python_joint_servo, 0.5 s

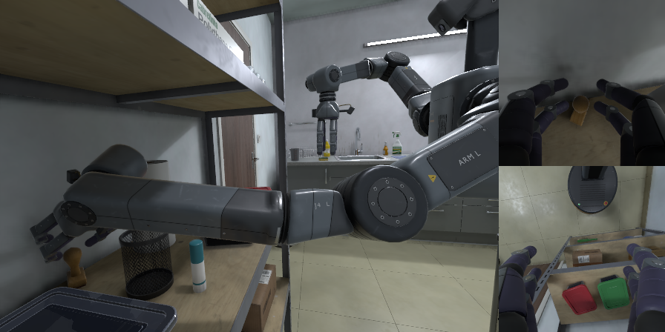R joints -15 136 33 120 -47 76 135, 432 -139 252, 0 0 -100, 0 100 0, 151, tips 22 -87 176, 22 87 176, -22 87 176, -22 -87 176. L joints 56 32 -6 40 -131 53 -123, 955 492 105, 78 -9 -62, -11 -99 1, 47, tips 22 34 176, 22 -33 176, -22 -33 176, -22 32 176. Torso joints 785. Camera 384 799 321, 37 -92 -13, -93 -37 -5
right.servo_j([-0.268, 2.377, 0.571, 2.102, -0.812, 1.333, 2.358])
right.gripper.move(0.151)
right.move_thumb(0.022, -0.087, 0.176)
right.move_index(0.022, 0.087, 0.176)
right.move_middle(-0.022, 0.087, 0.176)
right.move_ring(-0.022, -0.087, 0.176)
left.servo_j([0.985, 0.554, -0.111, 0.696, -2.287, 0.922, -2.153])
left.gripper.move(0.047)
left.move_thumb(0.022, 0.034, 0.176)
left.move_index(0.022, -0.033, 0.176)
left.move_middle(-0.022, -0.033, 0.176)
left.move_ring(-0.022, 0.032, 0.176)
torso.move(0.785)

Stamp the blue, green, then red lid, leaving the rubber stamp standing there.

left.servo_j([1.005, 0.540, -0.115, 0.651, -2.290, 0.894, -2.172])
left.gripper.move(0.049)
left.move_index(0.022, -0.034, 0.176)
left.move_middle(-0.022, -0.034, 0.176)
left.move_ring(-0.022, 0.034, 0.176)
